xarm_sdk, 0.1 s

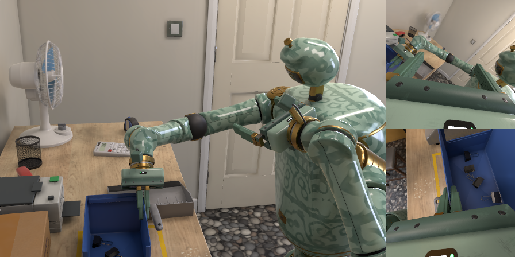R 601 109 947, 3 71 -71, 100 0 3, 3. L 358 223 1259, 33 -94 -7, -86 -33 38, 110. Camera 689 1061 1585, -20 -90 -38, -98 20 4
right.set_servo_cartesian([600.9, 108.7, 947.1, 177.3, -44.9, 91.6])
right.set_gripper_position(22)
left.set_servo_cartesian([358.2, 223.2, 1258.6, 100.3, -67.3, 9.7])
left.set_gripper_position(850)

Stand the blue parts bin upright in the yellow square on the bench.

right.set_servo_cartesian([601.4, 109.0, 944.5, 177.3, -44.4, 91.6])
right.set_gripper_position(331)
left.set_servo_cartesian([358.3, 223.4, 1258.6, 100.3, -67.4, 9.7])
